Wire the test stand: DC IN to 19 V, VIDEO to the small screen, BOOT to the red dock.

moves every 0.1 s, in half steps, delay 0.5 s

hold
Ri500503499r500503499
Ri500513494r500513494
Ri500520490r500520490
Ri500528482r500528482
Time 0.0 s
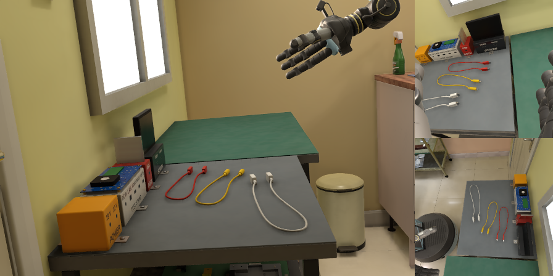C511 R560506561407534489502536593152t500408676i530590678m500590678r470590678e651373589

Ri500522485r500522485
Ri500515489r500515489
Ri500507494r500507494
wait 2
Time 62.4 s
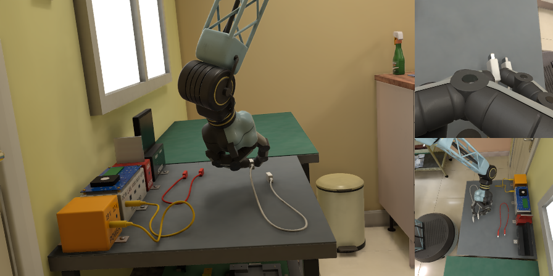C511 R516564501526574562597477487004t500501663i530451555m500528678r470450553e562419477

R482488490471482512500
R478490489470480516500e518438539
R478492489470480518500e520442539
R479494487470480518500e518448545
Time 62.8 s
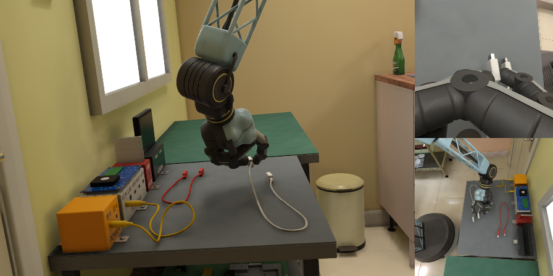C511 R516563501526574562597477487004t500501663i530451555m500528678r470450553e563418478

R478494489470482518500e517454549
R476496491470482518500e516460551
R476496489469482520500
R474496488469482520500
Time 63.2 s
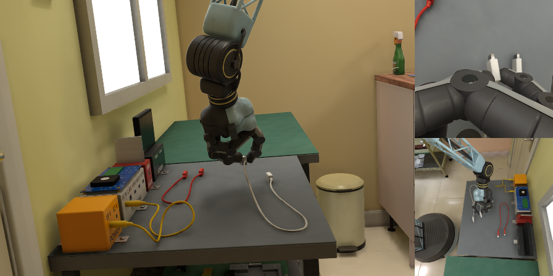C511 R511560499510586550599486504004t500501663i530451555m500528678r470450553e566406484

R474496490470482522500
R474498490470482522500
R472500488470484522500
R472500490472484525500
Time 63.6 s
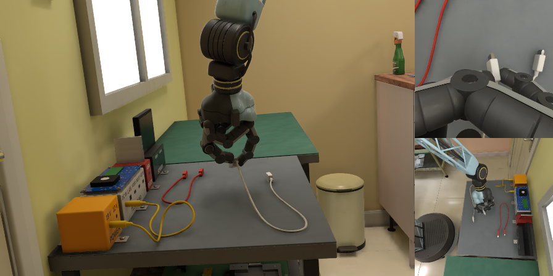C511 R506559496492595531598502520004t500501663i530451555m500528678r470450553e569396494

R472502488472484525500
R471502485472484525500e491514466
R468502488473486527500e488524476
R467504490475488528500e484534491
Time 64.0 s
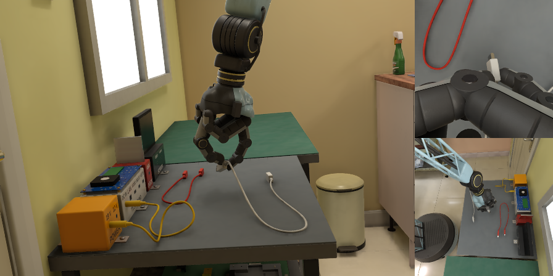C511 R500559492475596508593522530004t500501663i530451555m500528678r470450553e572392502

R468504488474488530500e481542509
R465504490474488530500
R465508490476488531500
R464508489476490532500
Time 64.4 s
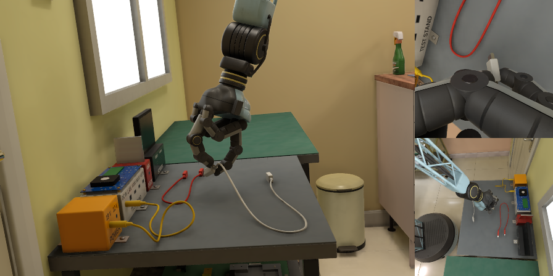C511 R494559489459590485583544534004t500501663i530451555m500528678r470450553e571393499

R464510487478490533500
R462510487480490534500
R460512486480490534500
R458514487482492534500
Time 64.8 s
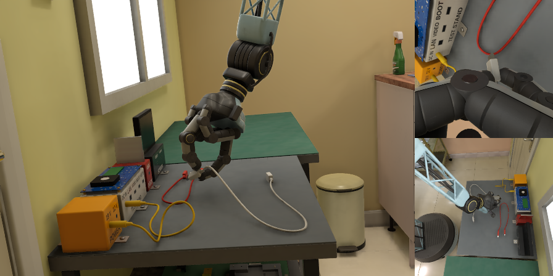C511 R487559486444576466569565531004t500501663i530451555m500528678r470450553e568400500

R455514489485494531500
R455514491491496524500
R460512494495498515500
R476508497
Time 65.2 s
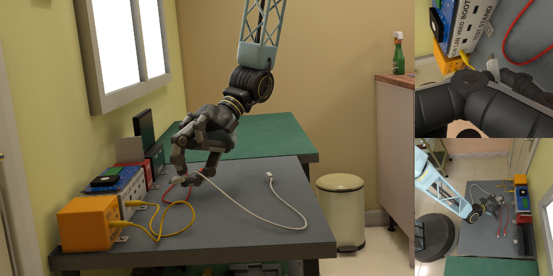C511 R479560483433555450550583524004t500501663i530451555m500528678r470450553e563414508

hold
hold
R500500500
R498500499501500502500e498502491
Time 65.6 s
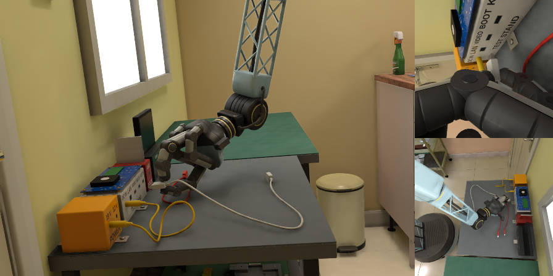C511 R469562480426535442530594517004t500501663i530451555m500528678r470450553e560430514

R494504500
R489506501
R487506502
R489504503
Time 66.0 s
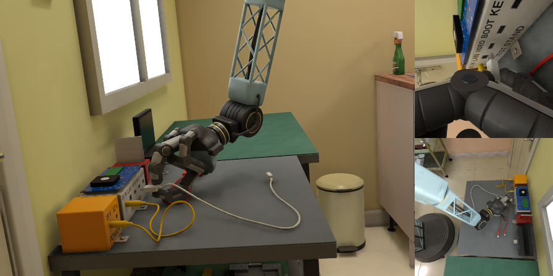C511 R466563480425532442527595517004t500501663i530451555m500528678r470450553e560434514

R491502502
R494500500
R496500499
R497500497
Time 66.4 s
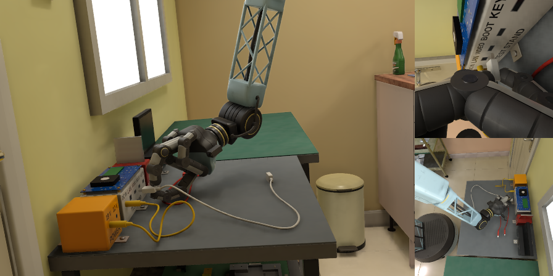C511 R465563480425531442526595517004t500501663i530451555m500528678r470450553e559435513

R497500495
R499500498501500502500
R498500499501498502500
R496500501500496500500
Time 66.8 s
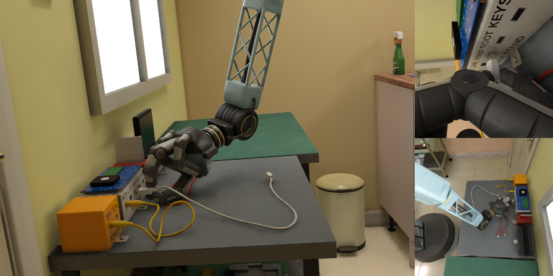C511 R463564480425531442526595517004t500501663i530451555m500528678r470450553e559436513

R493498504500490500500
R489498507500486500500
R487500509500486500500
R486500506500488500500
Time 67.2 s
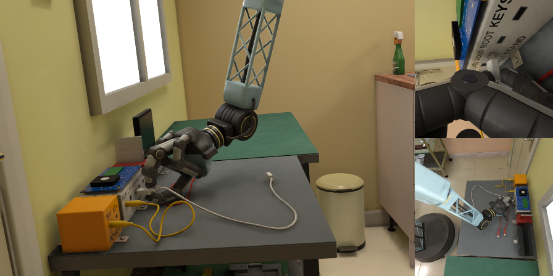C511 R462564479425531442526595518004t500501663i530451555m500528678r470450553e559437513

R485500500499492502500
R486498498
R490500497
R492500498500500500500
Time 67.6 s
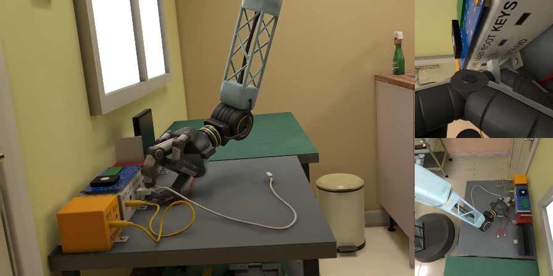C511 R462564480429531438525595520004t500502662i530451555m500529678r470450553e559438514

hold
hold
hold
hold
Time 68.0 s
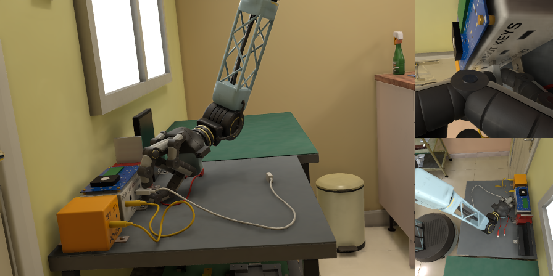C511 R460564481432531433523595521003t500503661i530451555m500530679r470450553e559441515

R498500499
hold
R498500499
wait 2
Rt500484508i500500499m500502499r500500499
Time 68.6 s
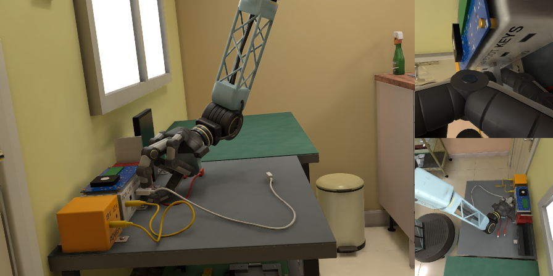C511 R459564481432532434524595521003t500503661i530451555m500530679r470450553e559441515

Rt500487505m500504498
Rt500489502m500506498
Rt500490501
Rt500492501i500502496m500502501
Rt500495502m500500501
Rm500499501
hold
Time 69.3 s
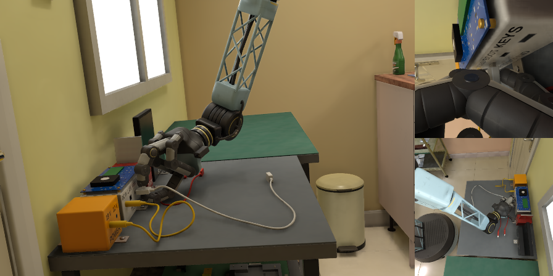C511 R459564481432531434524595521011t500495666i530448558m500530678r470447556e559441515

hold
Rm500500501
hold
Rm500500502
R502500501m500500501
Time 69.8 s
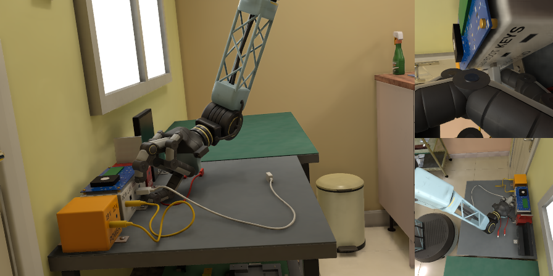C511 R459564480432531434524595521022t500486667i530448558m500531677r470447556e559441515

R513502498m500500499
R525506495502500501500m500500499
R528506491515498500500
R524504490530496498500m500503500e499452454
R517502491538496499500m500503500e500444437
R511500493540496499500t500501499
R506498495538496499500
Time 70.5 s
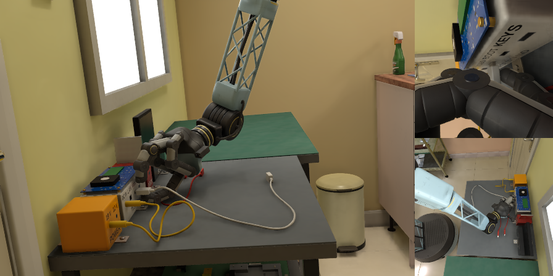C511 R460564481432531434524595521021t500485667i530448558m500530679r470447556e559440515

R504498495538496497500t500502499
R502498492540498499500
R500498492540498499500t500501499
R500500494540496497500
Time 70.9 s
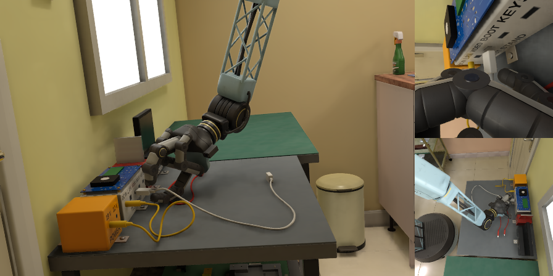C511 R464565479433540437523591535020t500485667i530448558m500529678r470447556e559432507

R498498493540496497500
R500500494540498499500
R500500492540498499500
R500500492540496499500
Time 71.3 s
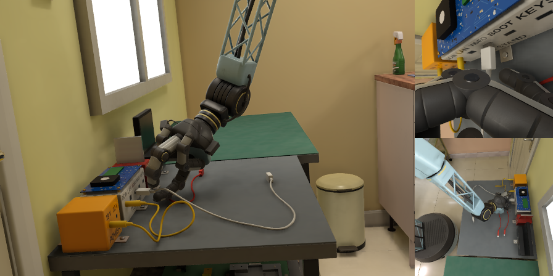C511 R466565478435559451522575562020t500487666i530448558m500531678r470447556e560423494

R500500494540496499500
R500502494540498499500
R500504494540498499500
R500504494540498499500
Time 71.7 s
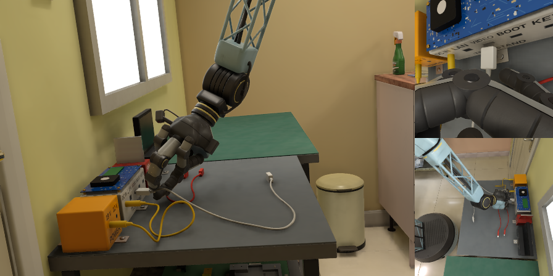C511 R466566477437571468520555581020t500487665i530448558m500531678r470447556e563417479

R500504494535498500500
R500502494523500501500
hold
hold
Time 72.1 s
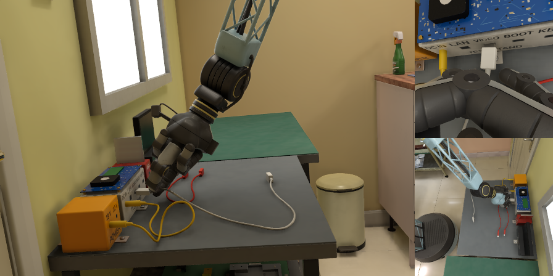C511 R466566477438578487518530594020t500487665i530448558m500531678r470447556e567416460

hold
hold
hold
R501504496
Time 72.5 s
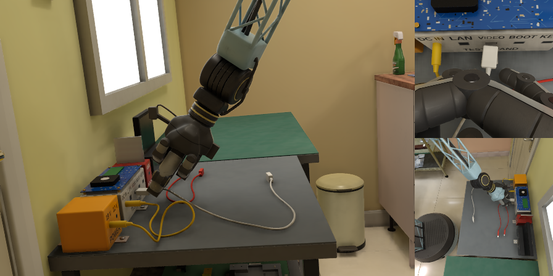C511 R466567476439579503516508598020t500487665i530448558m500531678r470447556e573421442

R500506492
R500504492
hold
hold
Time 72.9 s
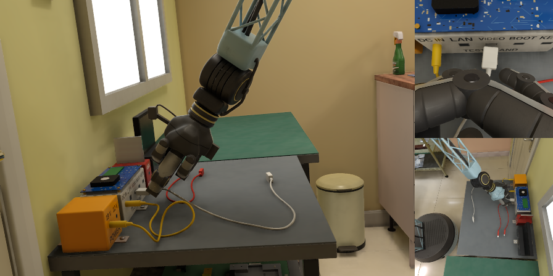C511 R466567476439579505516506598020t500487665i530448558m500531678r470447556e573422441

Rt500509500m500492500
hold
hold
hold
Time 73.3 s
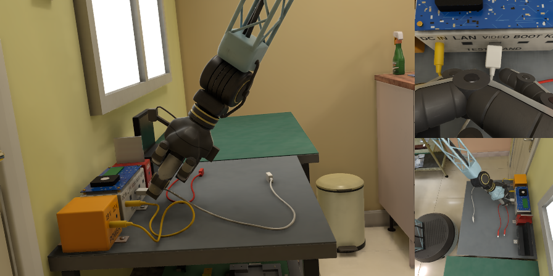C511 R466568474439579505516506598020t500487665i530448558m500531678r470447556e574423440

Rm500495500
Rm500493500
Rm500492499
Rm500491498
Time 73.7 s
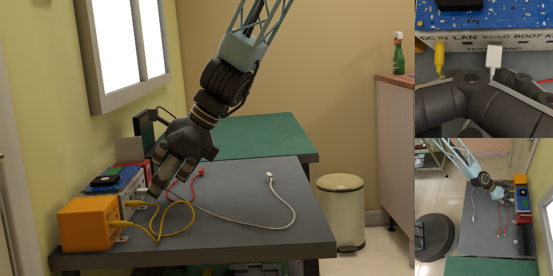C511 R466568474439579505516506598010t500492666i530448558m500526678r470447556e574423440

Rt500502499m500492497
Rm500494497
Rm500498498
Rm500501498
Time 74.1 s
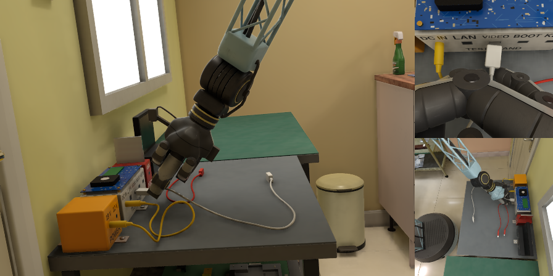C511 R466568475439579505517506598005t500495666i530448558m500523679r470447556e574423440

Rm500503499
R499500504m500505500
R499500510m500505502
R498500514m500502502
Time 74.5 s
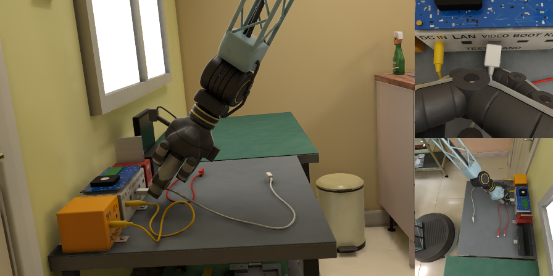C511 R467568475439579505517506598001t500495666i530448558m500519678r470447556e574423440

R494500507m500498502
R492500500m500494501
R488498497t500501498m500493501
R485496495t500499498m500492499
